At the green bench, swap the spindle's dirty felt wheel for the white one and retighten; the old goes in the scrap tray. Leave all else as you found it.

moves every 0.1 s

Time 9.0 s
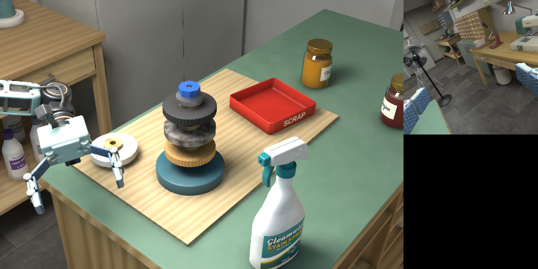C536 R444657422536516408407511465138e337630457

hold
R500497500
R500490500e500491500
R500482500e500482500
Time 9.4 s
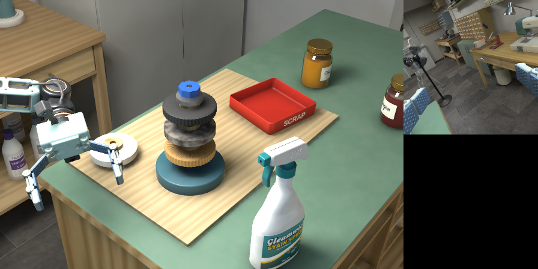C536 R444654422536516408407511465138e337628457

R500478500e500478500
R500479500e500479500
R500482500e500480501
R500489500e500486501
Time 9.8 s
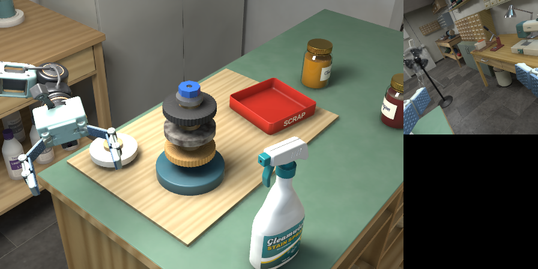C536 R444646422536516408407511465138e337619457

hold
hold
hold
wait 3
R500499500
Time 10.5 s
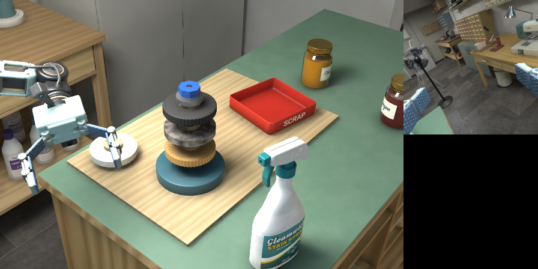C536 R444645422536516408407511465138e337618457

R501497501501500500500
R501495502502500500500
R502493502503499499500e503491491
R503492503504499499500e504488488
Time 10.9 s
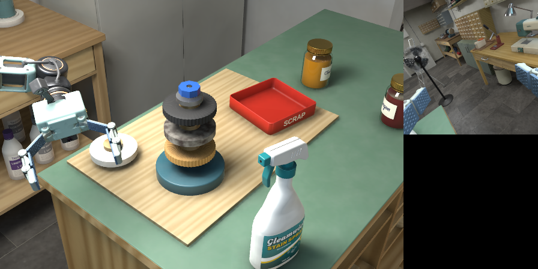C536 R444643423537518409407513465138e337616455

R503490503505499499500e505489488
R503487503505499499500e506488486
R503485503505499499500e507486483
R504484501507500499500e509485481
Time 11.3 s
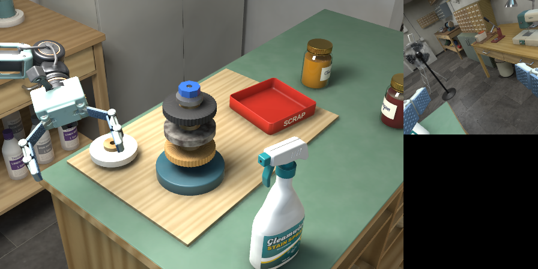C536 R445637424539525411408517465138e340610448

R505483500508500499500e511485479
R506481499508500499500e512484477
R506480496509500498500e514484475
R507480493510501498500e515484472
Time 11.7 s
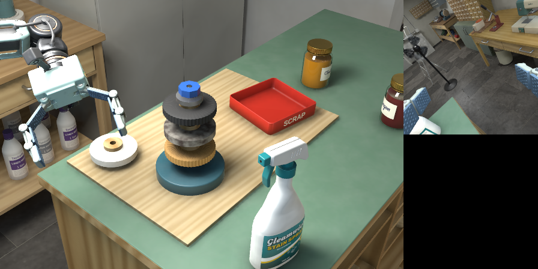C536 R448629424539536415408523468138e345603438

R507479491511502497500e518485470
R509479487514504495500e520486468
R511482483518507492500e521487465
R513487482523511486500e521488465
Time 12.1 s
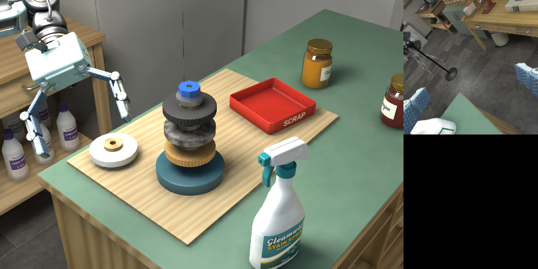C536 R452620419537552423409536480138e354597423

R513494485525516481500e518492471
R511501492523518480500e512496480
R509505499522519479500e507498486
R507507503521520479500e503498490
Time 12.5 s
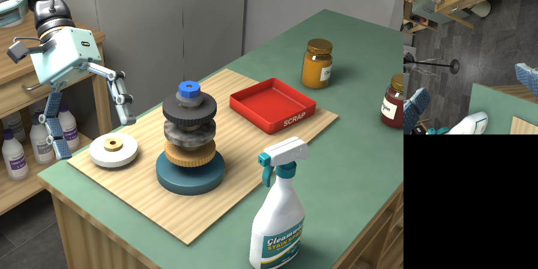C536 R457620415537567436424561521138e359594413

R507507504521521479500e501499493
R507507506522522480500e500499494
R507507508523523480500e500499494
R507507508523523481500e500499494
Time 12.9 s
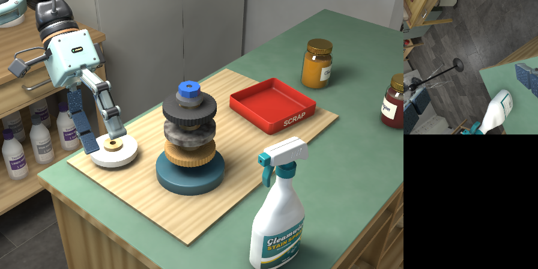C536 R460623417539576447459565564138e360593410

R507507508523524482500e500500494
R507507508524526483500e501500495
R508506509524527484500e501499495
R508505510525527486500e502499495
